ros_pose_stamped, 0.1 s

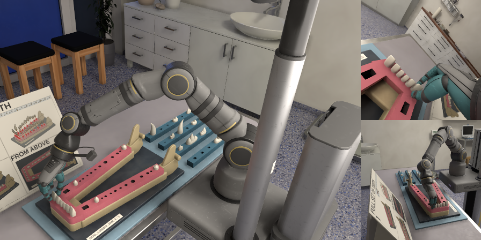R 422 393 900, 0 0 -100, 0 100 0, 8, tips 13 24 105, 13 52 106, 5 37 55. Base. Camera -247 708 1608, 51 -67 -54, -77 -64 7
pose: {position: {x: 0.4220, y: 0.3935, z: 0.9000}, orientation: {x: -0.001, y: 1.000, z: -0.001, w: 0.002}}
gripper: {position: 0.0076}
thumb: {thumb_x: 0.0126, thumb_y: 0.0242, thumb_z: 0.1051}
index: {index_x: 0.0130, index_y: 0.0520, index_z: 0.1062}
middle: {middle_x: 0.0053, middle_y: 0.0367, middle_z: 0.0549}
base: {forward: 0.0000, left: 0.0000, turn_left: 0.000}

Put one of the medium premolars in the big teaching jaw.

pose: {position: {x: 0.4218, y: 0.3910, z: 0.9202}, orientation: {x: 0.003, y: 1.000, z: 0.002, w: 0.000}}
gripper: {position: 0.0161}
thumb: {thumb_x: 0.0127, thumb_y: 0.0190, thumb_z: 0.1041}
index: {index_x: 0.0130, index_y: 0.0583, index_z: 0.1053}
middle: {middle_x: 0.0053, middle_y: 0.0367, middle_z: 0.0589}
